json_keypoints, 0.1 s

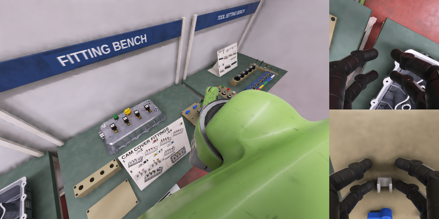R 346 -678 18, 0 1 -100, 0 100 1, 30, tips 19 -23 146, 18 23 147, -18 23 147, -18 -23 146. L 152 489 168, 0 0 -100, -41 91 0, 16, tips 18 16 147, 18 -16 147, -18 -16 147, -18 17 147. Base. Head -38 52. Camera 91 -48 814, 49 -38 -78, -61 -79 0
{"right": {"points": [346.5, -678.6, 138.2, 346.3, -702.9, 18.1, 346.3, -652.9, 18.3], "thumb": [18.6, -23.1, 146.5], "index": [18.4, 22.9, 146.6], "middle": [-18.4, 23.1, 146.5], "ring": [-18.4, -23.2, 146.5]}, "left": {"points": [152.5, 489.1, 287.5, 144.5, 505.9, 167.6, 159.4, 472.9, 167.5], "thumb": [18.5, 16.0, 146.6], "index": [18.4, -16.2, 146.5], "middle": [-18.4, -16.1, 147.0], "ring": [-18.4, 16.7, 147.1]}, "base": [0.0, 0.0, 0.000], "head": [-0.662, 0.900]}

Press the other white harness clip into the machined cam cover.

{"right": {"points": [346.7, -678.6, 138.1, 346.4, -696.7, 18.0, 346.5, -659.4, 18.2], "thumb": [18.6, -15.5, 146.5], "index": [18.4, 17.8, 146.6], "middle": [-18.4, 17.7, 146.5], "ring": [-18.4, -15.3, 146.5]}, "left": {"points": [152.5, 489.2, 287.6, 144.4, 506.0, 167.6, 159.6, 472.6, 167.5], "thumb": [18.5, 16.3, 146.8], "index": [18.4, -16.6, 146.8], "middle": [-18.4, -16.0, 147.0], "ring": [-18.4, 17.0, 147.4]}}
